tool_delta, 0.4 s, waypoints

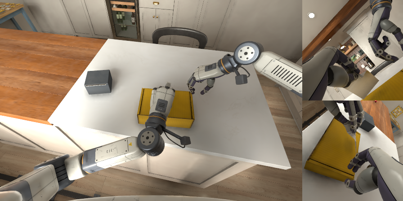R 199 456 407, 0 100 1, -96 0 26, 23, tips 15 28 124, 23 66 125, 6 66 125, -10 40 66, -21 39 59. L 69 425 378, 16 49 85, -21 86 -46, 0, tips 15 -43 124, 24 -51 125, 6 -52 125, -10 -43 56, -22 -42 51. Base. Head 0 52. Camera 592, 0 79 62, 100 0 0

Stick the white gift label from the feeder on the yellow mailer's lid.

R500500500500500500501t500499500i500500500m500500501r500500500l500500499 L500507511507505519501t503490497i498506498m499505497r500501500l501501501 B500500500
